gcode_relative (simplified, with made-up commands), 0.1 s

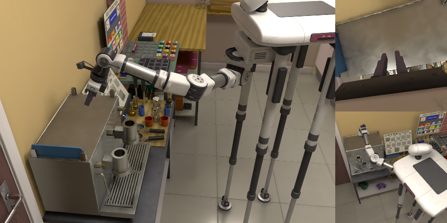R 933 158 458, 42 -10 -90, -25 -97 -1, 21. Base. Camera 770 1348 1211, -12 -81 -57, -99 14 0

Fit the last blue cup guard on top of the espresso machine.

M100 (base) -3.3 -5.7 0.0
